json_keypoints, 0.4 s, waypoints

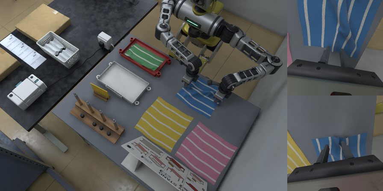R 402 189 54, 0 0 -100, -100 -1 0, 40. L 378 383 51, -1 0 -100, -100 0 1, 31. Base. Camera 1097 405 1236, -35 -29 -89, -62 78 -1
{"right": {"points": [402.2, 188.6, 174.5, 432.2, 188.9, 54.5, 372.4, 188.6, 54.4]}, "left": {"points": [379.1, 383.7, 171.3, 352.4, 383.0, 51.5, 403.3, 383.3, 51.0]}, "base": [0.0, 0.0, 0.000]}

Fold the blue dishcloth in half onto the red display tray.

{"right": {"points": [402.2, 188.6, 174.4, 432.1, 188.9, 54.5, 372.4, 188.6, 54.4]}, "left": {"points": [386.7, 382.4, 171.4, 360.3, 381.9, 51.6, 411.2, 382.2, 51.2]}, "base": [0.1, 0.0, 0.000]}
